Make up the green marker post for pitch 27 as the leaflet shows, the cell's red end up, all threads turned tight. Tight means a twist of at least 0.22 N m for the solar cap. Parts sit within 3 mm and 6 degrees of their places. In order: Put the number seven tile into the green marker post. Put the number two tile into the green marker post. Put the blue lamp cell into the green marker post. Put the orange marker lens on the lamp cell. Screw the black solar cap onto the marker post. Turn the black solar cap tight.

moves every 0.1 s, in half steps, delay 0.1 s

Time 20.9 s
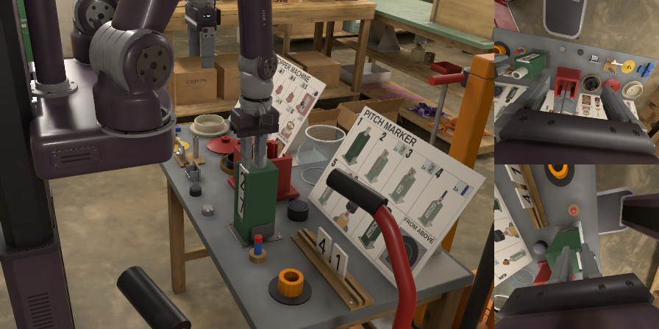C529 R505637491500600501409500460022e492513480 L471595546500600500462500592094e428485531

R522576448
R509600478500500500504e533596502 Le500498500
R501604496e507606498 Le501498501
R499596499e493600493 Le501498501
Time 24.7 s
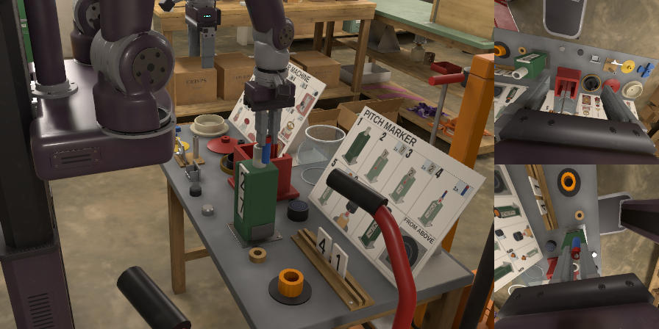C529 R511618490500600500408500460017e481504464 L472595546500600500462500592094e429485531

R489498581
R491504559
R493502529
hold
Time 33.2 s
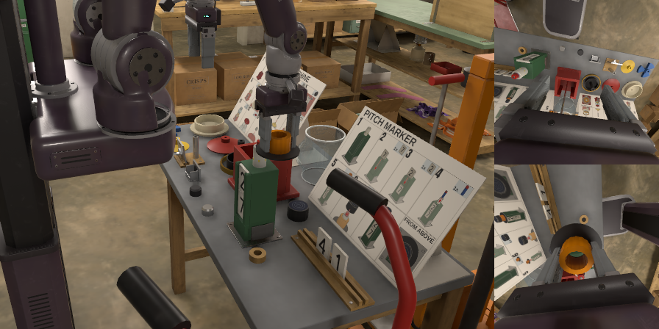C529 R516621488500600499409500459051e486507463 L472595546500600500462500592094e429485531

R464506591
R470508573
R478506552
R487502526
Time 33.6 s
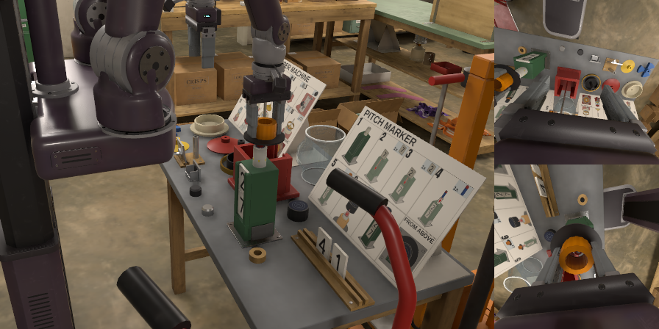C529 R510623506500600499409500459051e483509474 L472595546500600500462500592094e429485531

hold
R497498497500500500500
R497498497
hold
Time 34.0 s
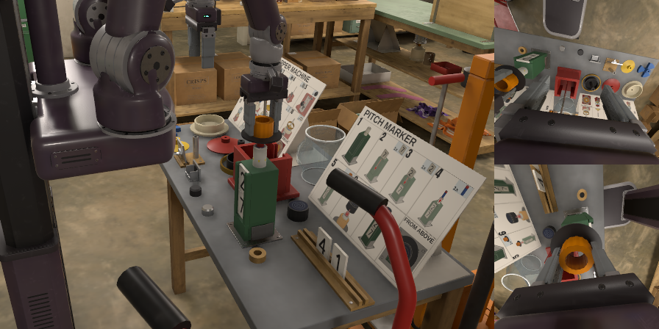C529 R509623508500600500409500459051e483510476 L472595546500600500462500592094e429485531

R499502499
R499518499
R497534497
R497534497
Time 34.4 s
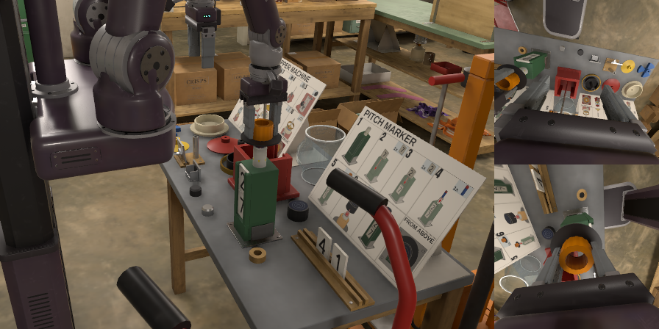C529 R509626508500600499409499459051e483511477 L472595546500600500462500592094e429485531

R499528499
R499528499
R497530497
R499532499
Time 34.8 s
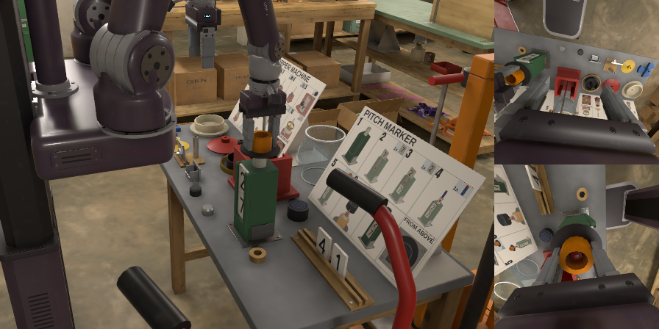C529 R508633508500600499409500459051e486516480 L472595546500600500462500592094e429485531

R499534499
R499536499
R499532499
R499518499
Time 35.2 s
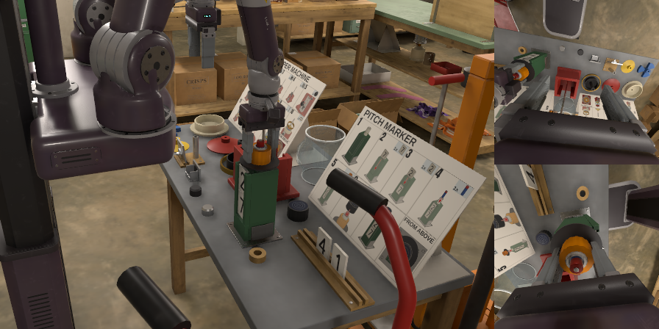C529 R508640508500600499409499459051e488522483 L472595546500600500462500592094e429485531

hold
hold
R500502497500500500523
hold
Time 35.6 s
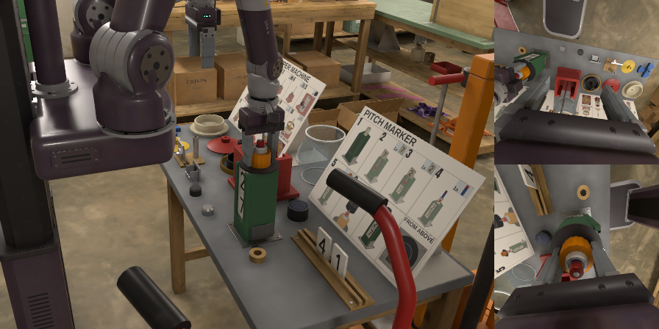C529 R508642508500600500409500459054e489523483 L471595546500600500462500592094e429485531

R499500499
hold
hold
hold
R499474499
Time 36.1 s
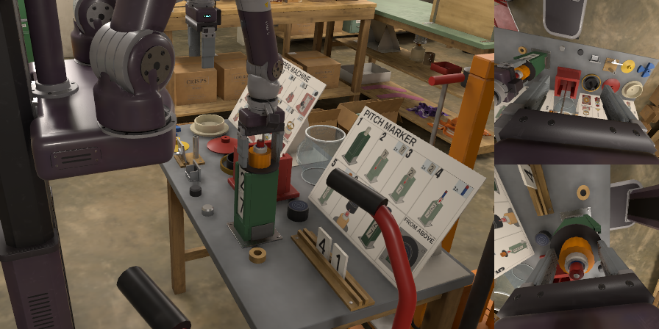C529 R508643508500600500409500459074e489524483 L472595546500600500462500592094e429485531

R500446500
R504422501500498500500
R515414508500494500500
R541438529500486500500
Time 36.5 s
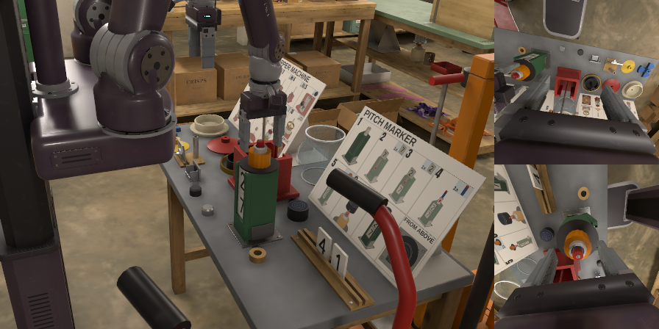C529 R509630509500600500409501458074e486516480 L472595546500600500462500592094e429485531

R569476548499476501500
R581516553499472501500
R575546551500472500500
R557574538501478499500
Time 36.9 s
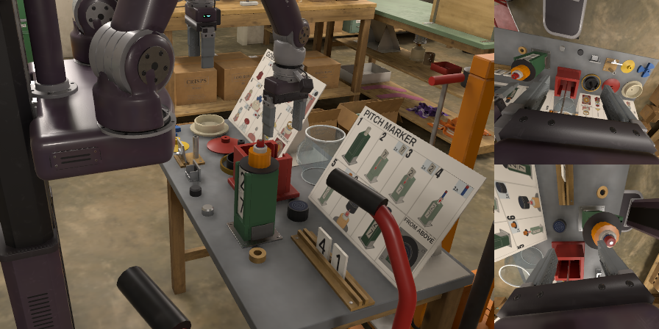C529 R524628519499600499418499443074e491518482 L472595546500600500462500592094e429485531

R540592527501482499500
R528600520503486497500
R522602514503488497500
R522602511503490497500
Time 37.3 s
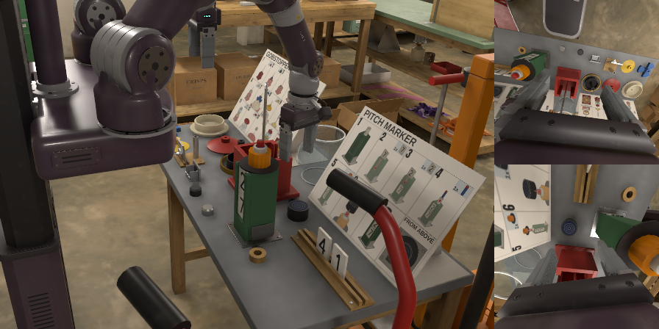C529 R532648525499600499426499433074e500537490 L472595546500600500462500592094e428485531

R519604512503490497500
R512602508
R507596504501496499500
R503576500
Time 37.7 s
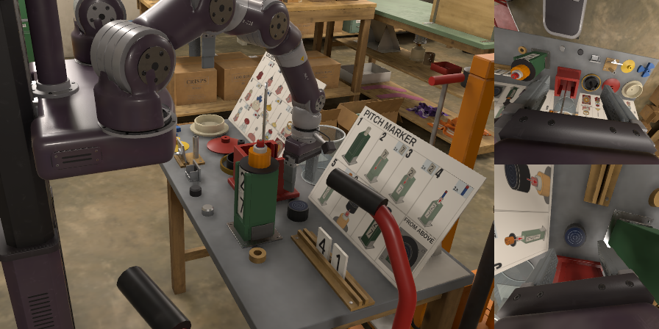C529 R536670527500600499430499429074e505558494 L472595546500600500462500592094e429485531

R500552497
R497528497
hold
hold
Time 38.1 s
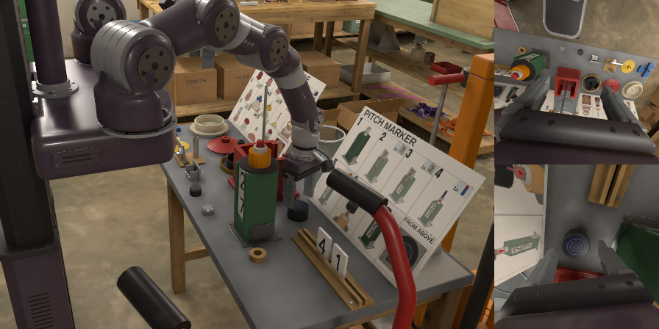C529 R536680527500600499431499428074e505570494 L472595546500600500462500592094e428485531

hold
R500520500
R500542500
R499550499
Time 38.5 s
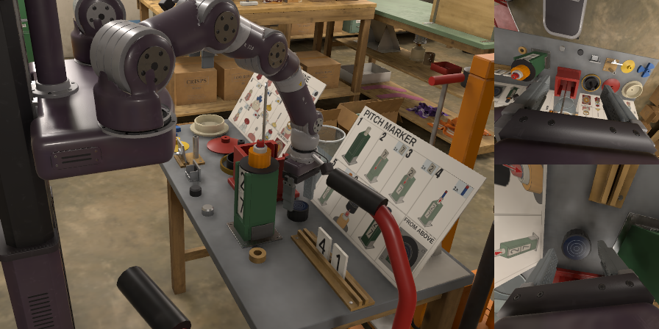C529 R537683527500600499431500428074e505572494 L472595546500600500462500592094e429485531

R499542499
R499524499
hold
hold
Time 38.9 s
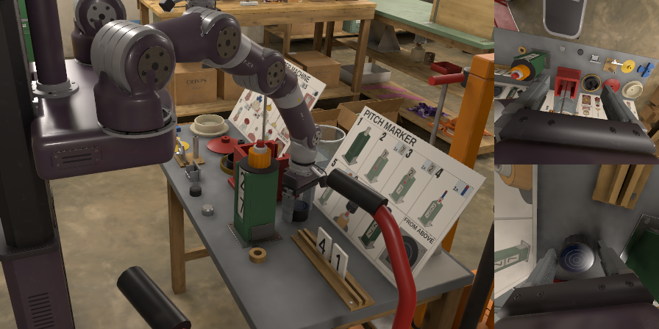C529 R537691527500600499431500428074e504582493 L472595546500600500462500592094e429485531

hold
hold
R500500497500500500460
R500498497500500500460
R499498499501500499460
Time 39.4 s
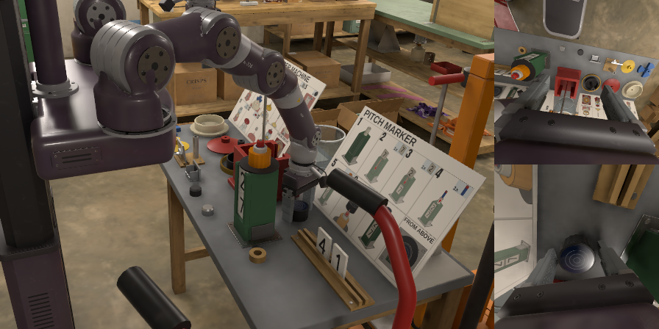C529 R537691527500600500431500428060e504582493 L472595546500600500462500592094e429485531

R499498499501500499490
R499498499500500500490
R499498499500500500490
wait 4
R499474499501496501500
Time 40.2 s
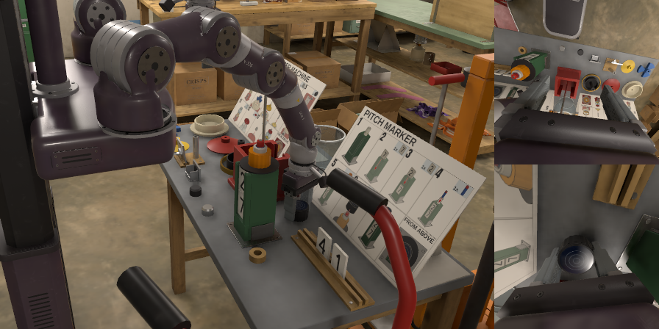C529 R537691527501600500431500428056e504582493 L472595546500600500462500592094e429485531

R500446500501490501500
R499418499500486500500
R497402497499482501500
R497394497499474501500
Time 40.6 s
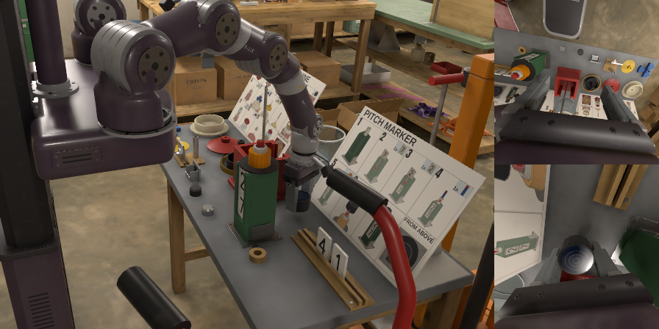C529 R537681528501600501435501424056e505571494 L472595546500600500462500592094e429485531

R496398496499468501500
R494408495499464501500
R494416495499464501500
R494420495499464501500
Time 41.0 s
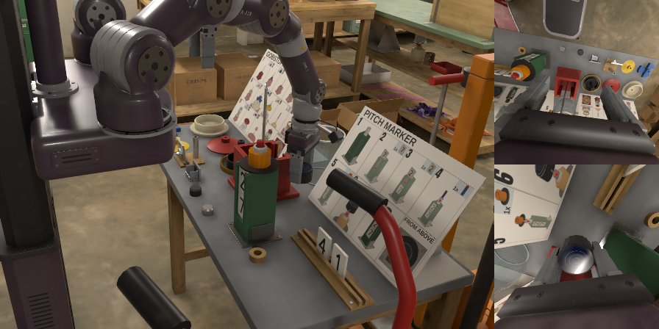C529 R536660527501600501454501411056e504551493 L472595546500600500462500592094e429485531

R494422495499464501500
R494424495499464501500
R493424496499464501500
R491426495499462501500
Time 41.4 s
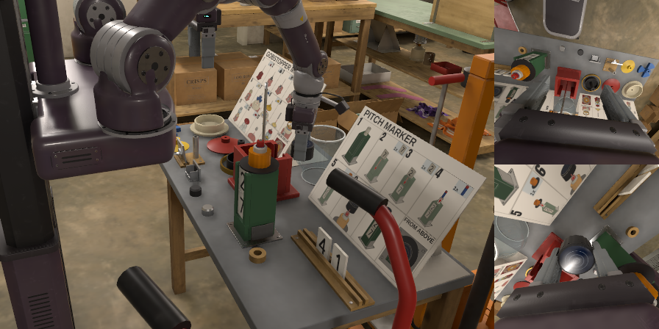C529 R535645526500600501476501403056e501537490 L472595546500600500462500592094e429485531

R490428491499462501500
R484436488500464500500
R475446483500464500500
R467458476499464501500
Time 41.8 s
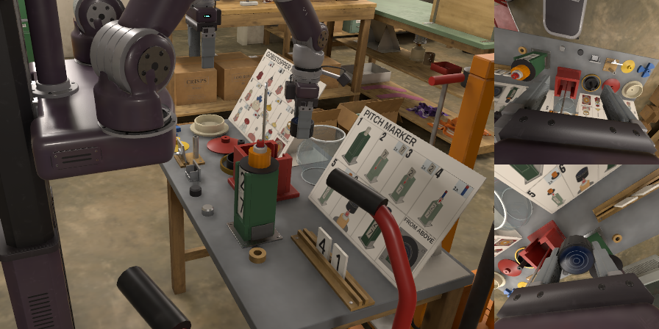C529 R533628525500600501507501400056e497526486 L472595546500600500462500592094e429485531

R460468470499464501500
R450480463499464501500
R439490457499464501500
R432500453501464501500
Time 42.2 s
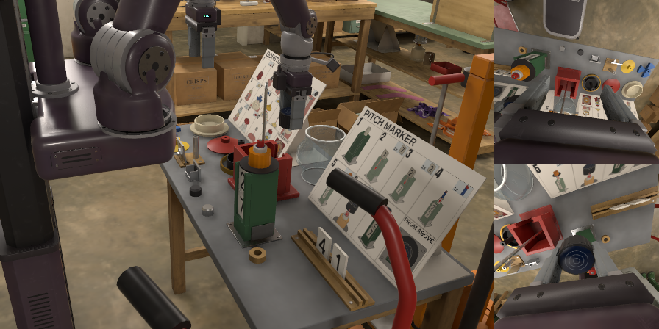C529 R525622519500600500534500406056e491516481 L472595546500600500462500592094e429485531

R432506453501468501500
R445508462499474501500
R460506473499482501500
R479502484499490501500
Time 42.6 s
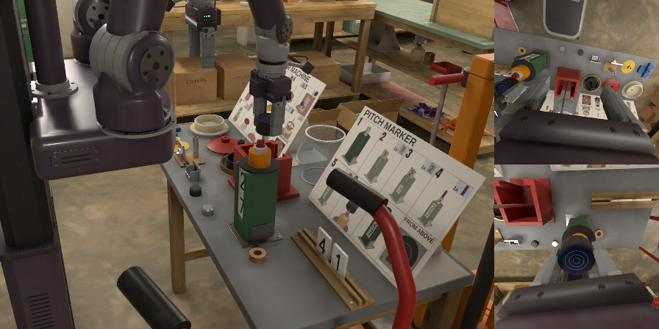C529 R511623510500600501555500417056e484511477 L471595546500600500462500592094e429485531

hold
hold
R499514499
R499530499
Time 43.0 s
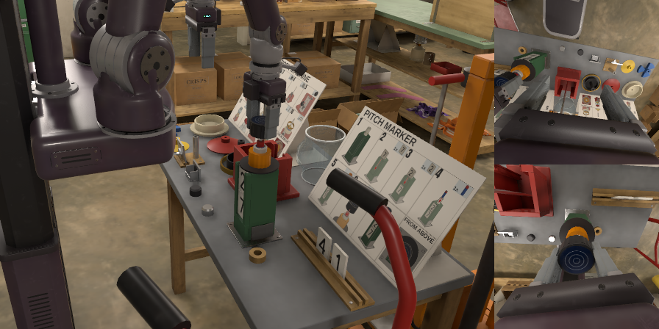C529 R509623508500600500559500419056e483510476 L472595546500600500462500592094e429485531

R499534499
R500530497
R500524497
R499514499
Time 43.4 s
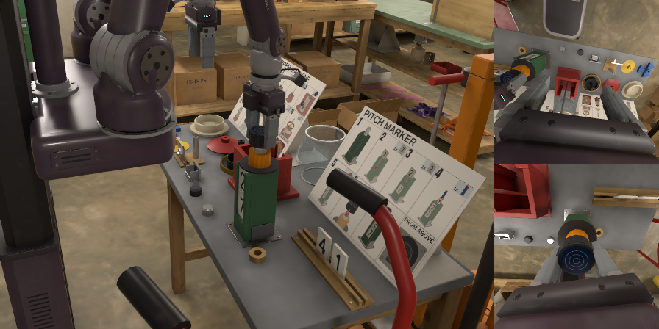C529 R509630508499600500559500419056e485515479 L472595546500600500462500592094e429485531

R499508499
hold
hold
hold
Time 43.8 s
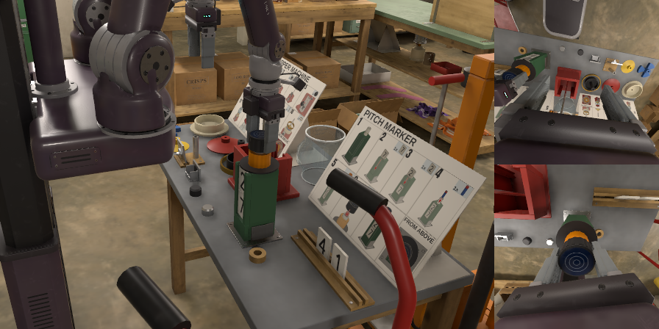C529 R509632508500600500559500419055e486516480 L471595546500600500462500592094e429485531

R499502501500532500500
R500502500500564500500
R500502500499586499500
R500502500499600499500
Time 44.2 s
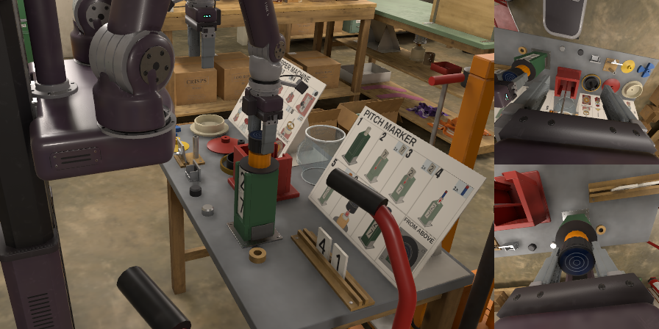C529 R509632508500600501539501408055e486516480 L472595546500600500462500592094e429485531

R500502500499606499500
R500502497499606499500
R500502497499606499500
R500502497497608500500
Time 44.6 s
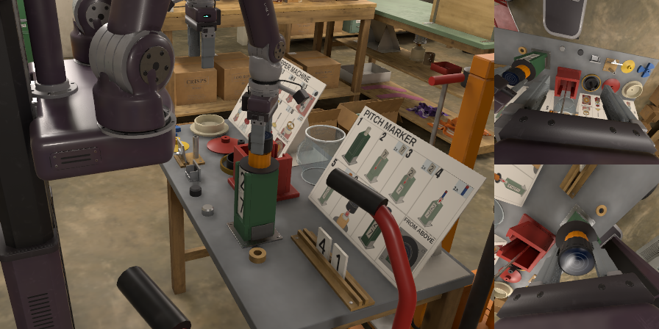C529 R509632508500600501464501407055e486516479 L471595546500600500462500592094e429485531

R500502497497606500500
R500502497497606500500e497506497 Le501500499
R500502497497606500500
R500502497497608500500
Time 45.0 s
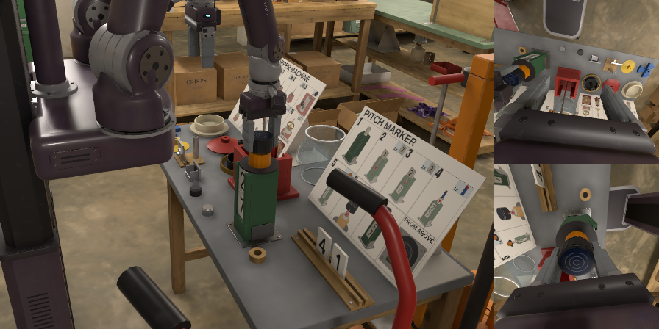C529 R509632508501600501408501461055e486516479 L471595546500600500462500592094e429485531

R500502497497606500500
R500502497499606501500
R500502497499608501500
R500502497497606500500
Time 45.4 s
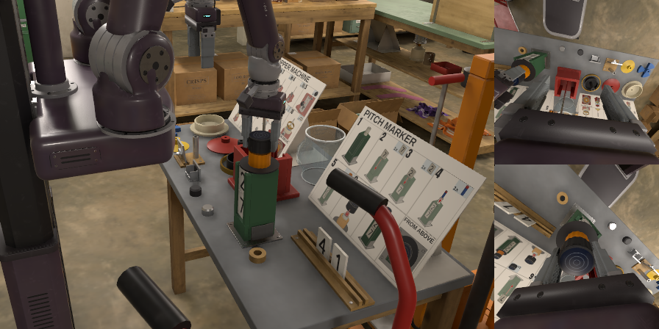C529 R509632508500600500408500539055e486516479 L471595546500600500462500592094e429485531

R500502497499606499500
R500502497499606499500
R500502497499606499500
R498502496499608499500
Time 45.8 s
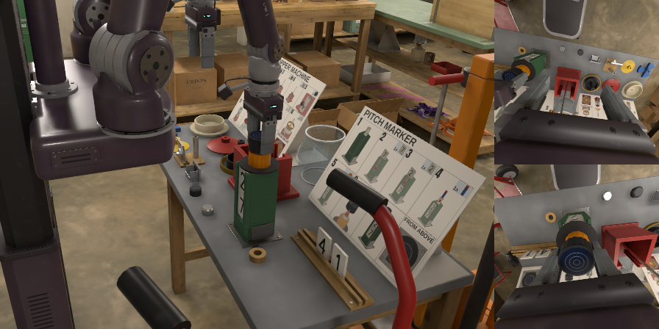C529 R508632508500600500464500593055e486516479 L471595546500600500462500592094e429485531

R498502496497608500500
R498502496497606500500
R498502496497608500500
R498502496497608500500
